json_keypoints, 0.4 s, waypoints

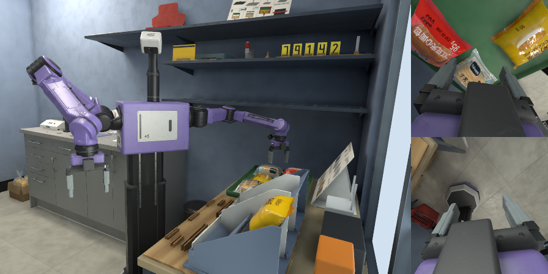R 432 -328 1031, 0 0 -100, 0 -100 0, 94. L 207 722 968, 0 0 -100, -20 -98 0, 94. Base. Camera 1302 -370 1359, -87 47 -17, 47 88 3
{"right": {"points": [432.2, -328.4, 1150.5, 432.3, -271.0, 1030.7, 432.7, -385.0, 1030.3]}, "left": {"points": [207.5, 722.7, 1088.4, 195.8, 666.6, 968.6, 218.9, 778.0, 968.1]}, "base": [0.0, 0.0, 0.000]}

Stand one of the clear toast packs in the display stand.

{"left": {"points": [162.3, 753.3, 1070.7, 153.7, 696.7, 950.9, 170.9, 809.1, 950.5]}, "base": [-0.2, 0.0, 0.000]}
